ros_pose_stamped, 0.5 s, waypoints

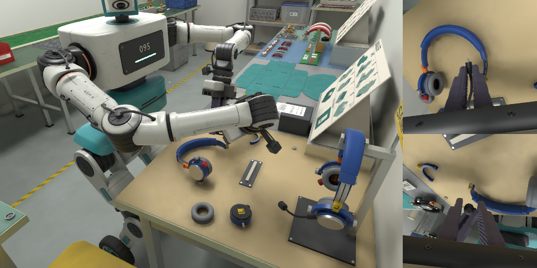R 471 -7 121, -49 50 -72, -52 -83 -22, 28. L 384 39 89, 6 -38 -92, 21 91 -36, 10. Base. Camera 746 -636 592, -43 71 -56, 86 52 -1
right_pose: {position: {x: 0.4706, y: -0.0068, z: 0.1208}, orientation: {x: -0.901, y: 0.217, z: 0.317, w: 0.199}}
right_gripper: {position: 0.0278}
left_pose: {position: {x: 0.3844, y: 0.0387, z: 0.0885}, orientation: {x: 0.097, y: 0.976, z: -0.188, w: 0.049}}
left_gripper: {position: 0.0100}
base: {forward: 0.0000, left: 0.0000, turn_left: 0.000}

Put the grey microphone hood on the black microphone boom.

right_pose: {position: {x: 0.4853, y: -0.0281, z: 0.1419}, orientation: {x: -0.901, y: 0.234, z: 0.312, w: 0.189}}
right_gripper: {position: 0.0677}
left_pose: {position: {x: 0.3846, y: 0.0385, z: 0.0889}, orientation: {x: 0.096, y: 0.976, z: -0.188, w: 0.050}}
left_gripper: {position: 0.0000}
base: {forward: 0.0002, left: 0.0000, turn_left: 0.000}
